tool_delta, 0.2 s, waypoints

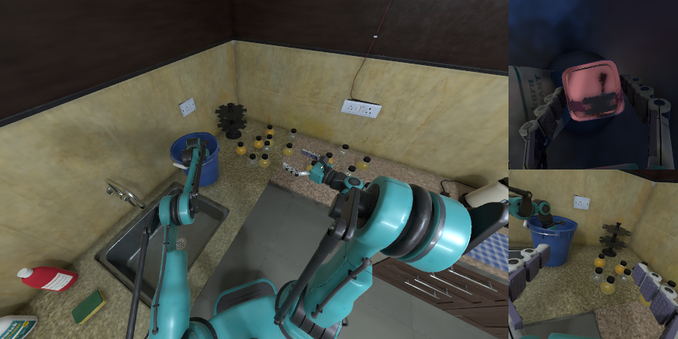R 170 518 536, -67 12 73, 74 1 67, 116. L -307 802 777, 1 93 37, 100 0 -3, 81. Camera 917, 0 74 67, 100 0 0

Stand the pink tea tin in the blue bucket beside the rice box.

R500500501501500500500 L500499500500500500495
